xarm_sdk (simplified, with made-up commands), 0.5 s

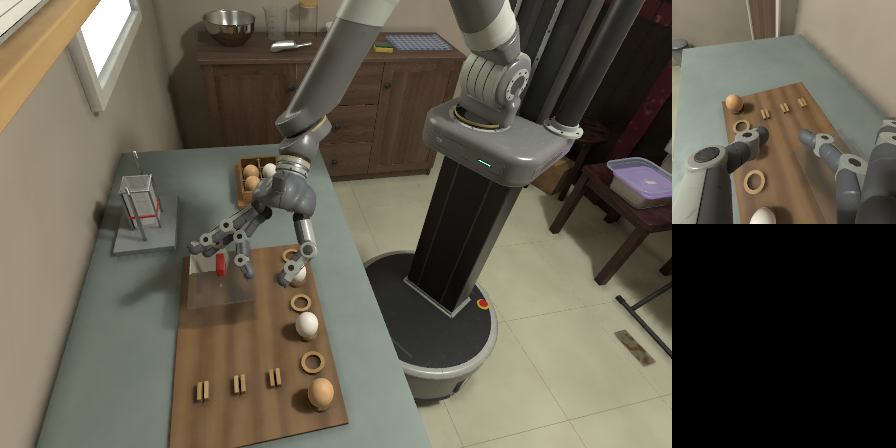R 694 -5 151, 65 45 -61, 58 -82 2, 40, tips 0 -33 176, 30 123 158, 0 30 178, -30 124 157. Base. Camera 940 376 676, -54 -50 -67, -73 68 7
arm.set_servo_cartesian([694.1, -5.0, 150.7, 177.8, -52.2, 37.1])
arm.set_gripper_position(221)
arm.move_thumb(0.0, -32.5, 175.8)
arm.move_index(30.3, 123.3, 158.3)
arm.move_middle(0.0, 30.3, 178.5)
arm.move_ring(-30.3, 124.3, 157.1)
base.move(0.0, 0.0, 0.0)

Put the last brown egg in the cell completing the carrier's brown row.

arm.set_servo_cartesian([723.6, 111.6, 145.7, 178.3, -54.1, 51.5])
arm.set_gripper_position(222)
arm.move_thumb(0.0, -32.2, 175.8)
arm.move_index(30.3, 125.0, 157.1)
arm.move_middle(0.0, 29.6, 178.4)
arm.move_ring(-30.3, 124.4, 157.0)
